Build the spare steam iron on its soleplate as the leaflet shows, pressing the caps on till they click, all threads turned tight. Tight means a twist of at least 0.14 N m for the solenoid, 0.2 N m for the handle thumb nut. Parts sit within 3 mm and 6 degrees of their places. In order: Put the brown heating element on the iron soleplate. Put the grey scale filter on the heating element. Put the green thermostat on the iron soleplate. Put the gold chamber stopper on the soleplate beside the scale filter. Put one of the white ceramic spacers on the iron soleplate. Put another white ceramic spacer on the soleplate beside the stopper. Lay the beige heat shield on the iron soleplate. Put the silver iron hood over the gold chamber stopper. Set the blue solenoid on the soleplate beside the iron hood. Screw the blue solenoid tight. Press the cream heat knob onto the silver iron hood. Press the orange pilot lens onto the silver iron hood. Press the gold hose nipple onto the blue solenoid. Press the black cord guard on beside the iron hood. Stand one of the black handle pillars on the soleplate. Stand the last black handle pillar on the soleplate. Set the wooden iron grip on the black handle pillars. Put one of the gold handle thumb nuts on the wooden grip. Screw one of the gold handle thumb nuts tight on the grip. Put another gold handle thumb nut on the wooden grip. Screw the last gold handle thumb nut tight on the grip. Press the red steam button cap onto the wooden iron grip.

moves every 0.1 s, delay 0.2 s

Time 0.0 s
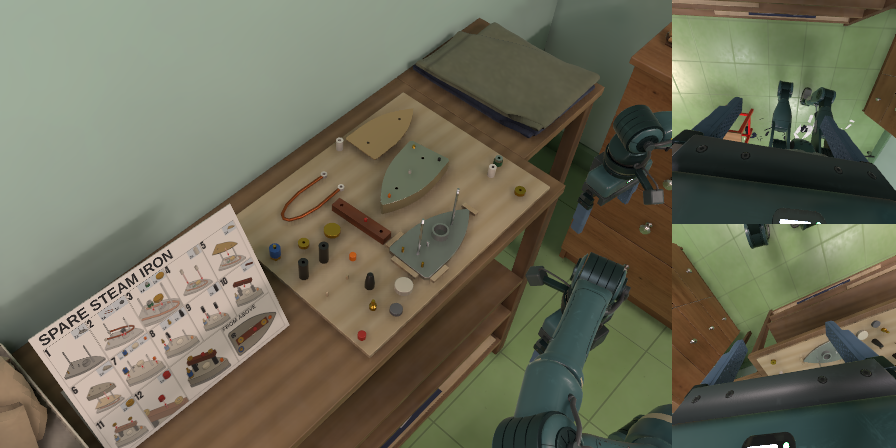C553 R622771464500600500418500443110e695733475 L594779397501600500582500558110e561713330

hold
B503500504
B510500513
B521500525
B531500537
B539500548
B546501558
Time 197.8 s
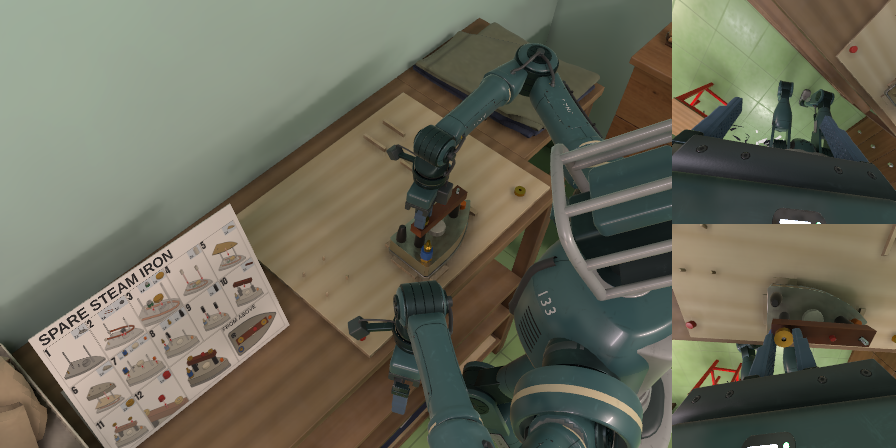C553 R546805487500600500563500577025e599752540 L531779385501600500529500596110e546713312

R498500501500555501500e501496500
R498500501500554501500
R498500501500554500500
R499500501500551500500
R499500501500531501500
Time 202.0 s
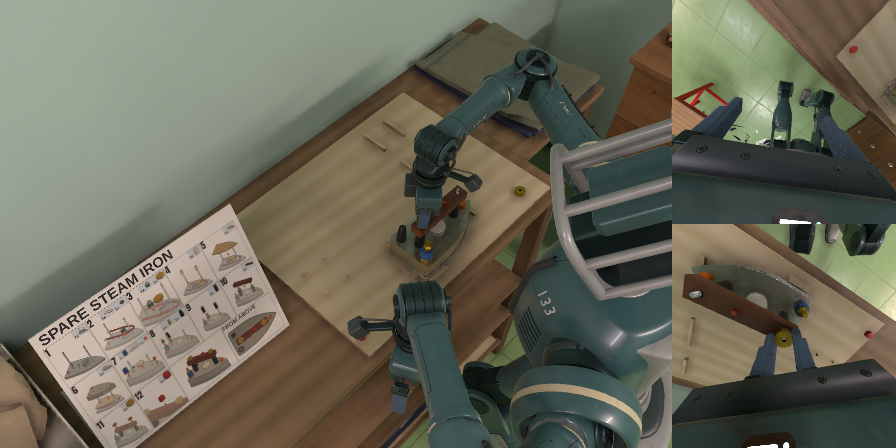C553 R546806487499600500493499400023e599756540 L531779386501600500529500596110e546713312

R500500500500554500500e500497500
R500500500499555500500
R500500500499555500500
R500500500499555500500
R500500500499556500500e501496500
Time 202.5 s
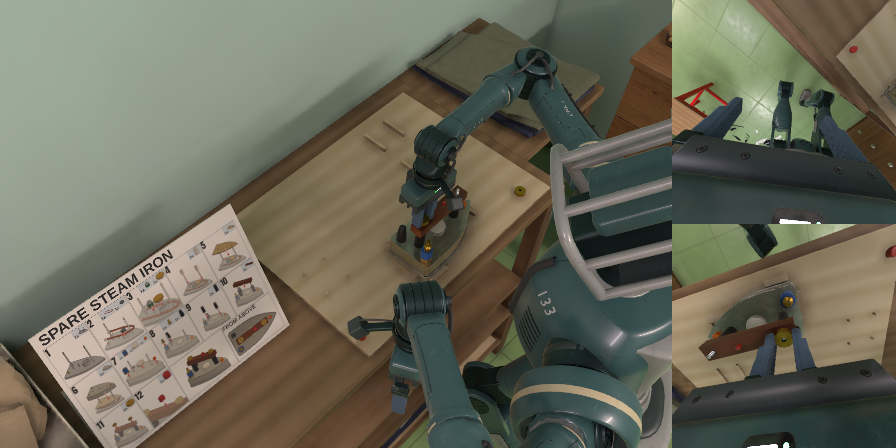C553 R546806487499600500414499449023e599755540 L531779386501600500529500596110e546713312

R500500500499556500500
R500500500499556500500
R500500500499555500500
R499500500499555501500e501498500
R499500500499556501500
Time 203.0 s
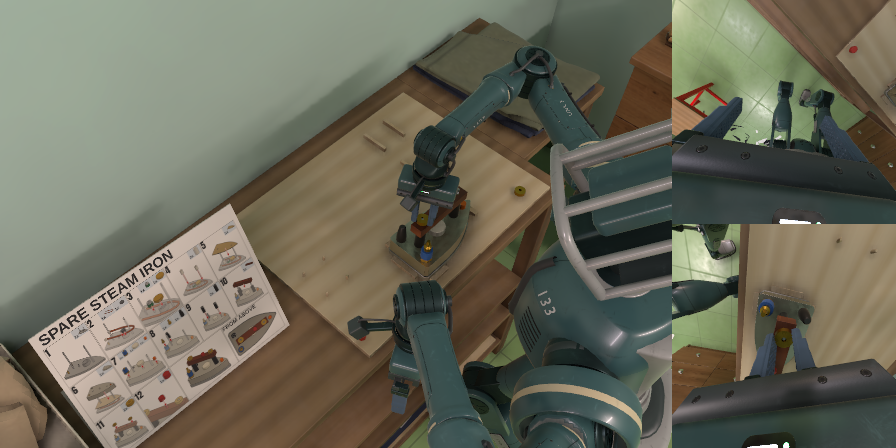C553 R546806487499600501414499551023e598754540 L531779386501600500529500596110e546713312

R499500500499556501500
R499500500499555501500e502496500
R499500500499555500500
R499500500499556500500
R499500500499556501500
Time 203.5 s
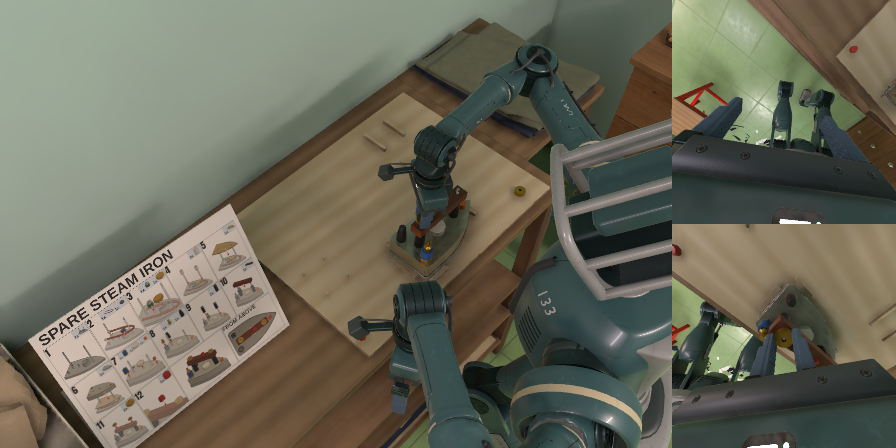C553 R546806487499600500502500600023e599753540 L531779385501600500529500596110e546713312

R499500500499556501500
R499500500499556501500e501498500
R499500500499556501500
R499500500499555501500
R499500500499555501500e503496501
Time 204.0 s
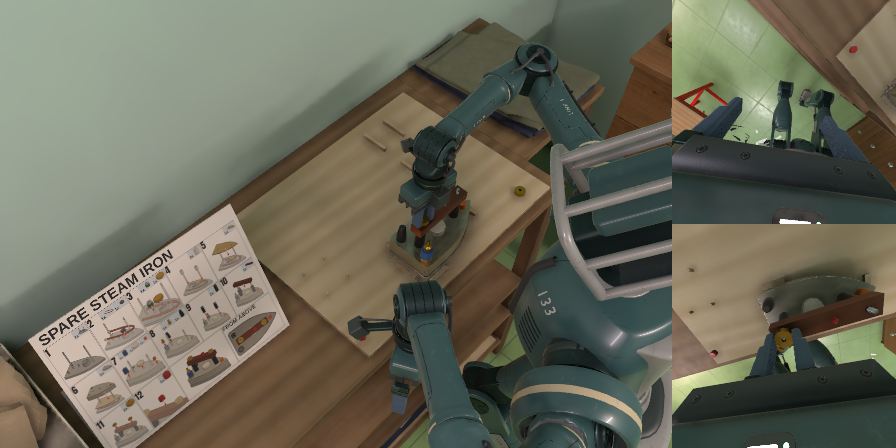C553 R546806487499600501589500546023e598752540 L531779386501600500529500596110e546713312

R499500500499556501500
R500500500499552501500
R500500500499532501500
R500500500499511501510
hold
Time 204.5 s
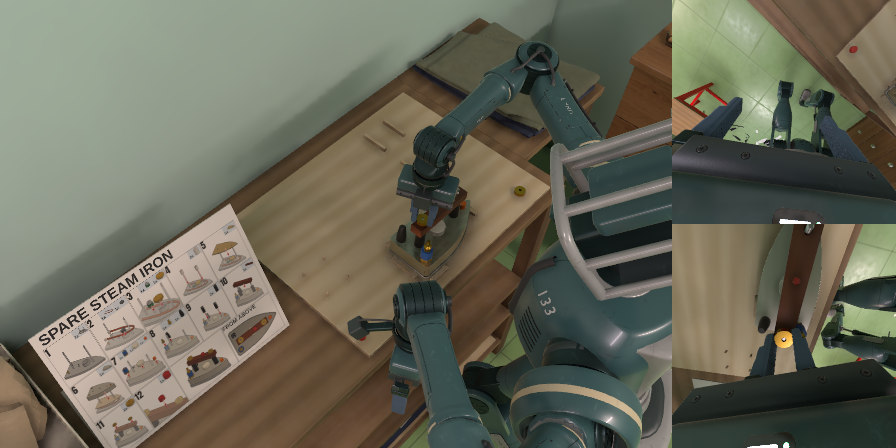C553 R546806487499600500591501459023e599751540 L531779386501600500529500596110e546713312

hold
R500500500500499500500
hold
hold
R500500500501477500500
